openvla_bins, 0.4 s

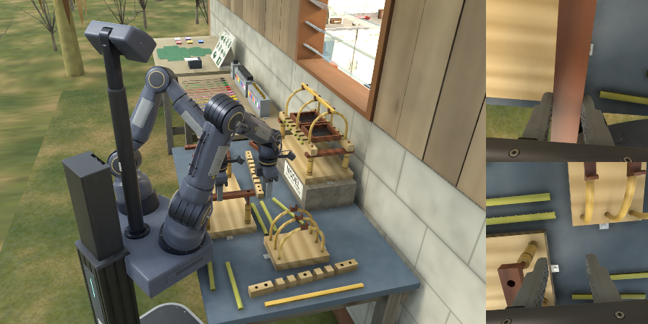R 88 109 1529, -1 87 50, 24 48 -84, 41. L -94 130 1592, -2 87 50, 24 49 -84, 29. Base. Camera 1093, 1 -87 -50

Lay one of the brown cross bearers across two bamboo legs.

128 128 128 128 128 128 94 128 135 132 128 128 128 1 128 128 128
